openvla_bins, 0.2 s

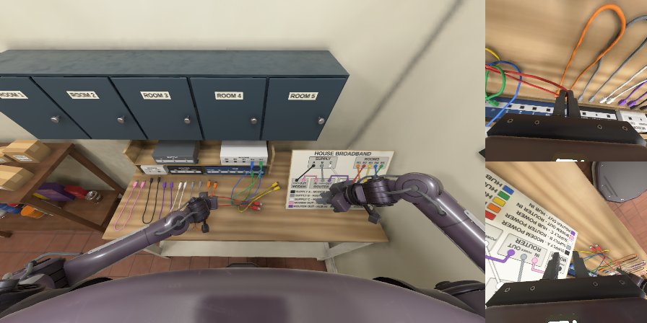R 308 144 629, -32 29 90, -72 55 -43, 25. L -162 177 758, -5 5 100, -100 7 -5, 4. Base. Head 0 52. Camera 769, 0 -61 -79

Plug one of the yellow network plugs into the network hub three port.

128 128 128 128 128 128 58 104 130 127 128 126 126 0 128 128 128 128 128
